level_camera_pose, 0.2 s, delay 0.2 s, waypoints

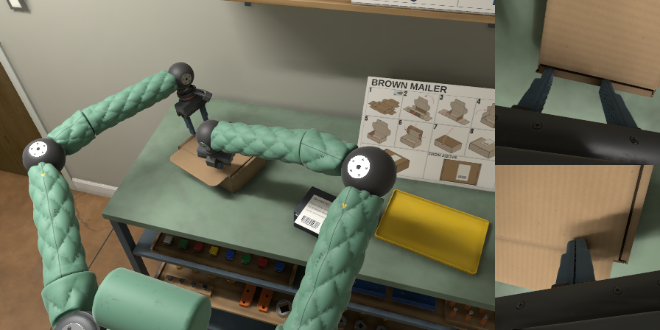R -169 1077 1024, -1 95 32, 93 12 -34, 0. L -251 1076 1227, 16 98 -12, -63 1 -77, 61. Base. Camera 2100, -5 73 69, 100 7 0
R458769506499595532593512466000 L437769557516598488437501423061 B500500500

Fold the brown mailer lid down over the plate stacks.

R458770506499595531593512466005 L437773556513599490435501424061 B499500500
